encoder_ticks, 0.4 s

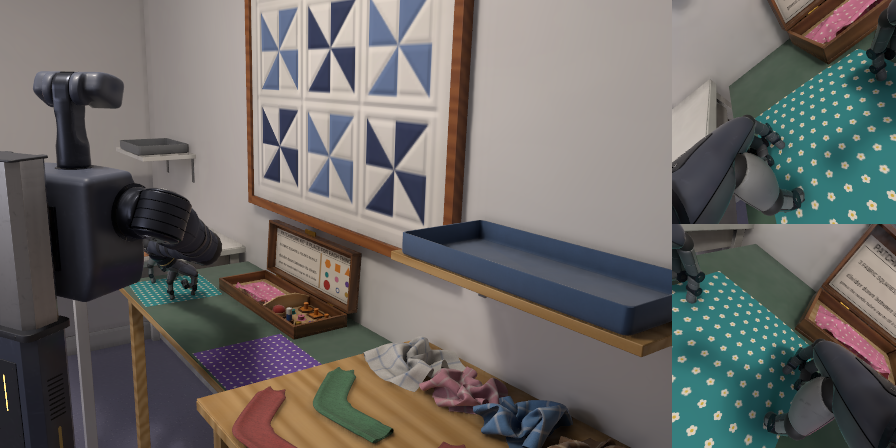R joints 61 -16 -87 53 24 -82 102, 572 154 14, 4 10 -99, 91 -42 -1, 36, tips 15 12 124, 15 82 125, 6 44 74, -10 40 66, -22 39 59. L joints 62 41 -73 51 103 -47 -39, 667 314 14, -6 -8 -99, -82 57 0, 38, tips 15 -12 124, 15 -85 126, 7 -44 74, -10 -40 66, -22 -39 60. Torso joints 632. Base. Camera -956 -1142 705, 87 43 -23, 44 -90 1
2745,1869,1059,2655,2319,1113,3213,36,15,12,124,15,82,125,6,44,74,-10,40,66,-22,39,59,2757,2515,1212,2623,3223,1516,1609,38,15,-12,124,15,-85,126,7,-44,74,-10,-40,66,-22,-39,60,632,0,0,2048

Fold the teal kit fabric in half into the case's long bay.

2745,1866,1060,2645,2320,1119,3209,36,15,12,124,16,83,126,6,44,74,-10,40,66,-21,39,59,2752,2511,1209,2617,3219,1517,1608,15,16,-27,122,16,-70,124,7,-44,71,-10,-40,63,-21,-39,57,631,0,0,2048
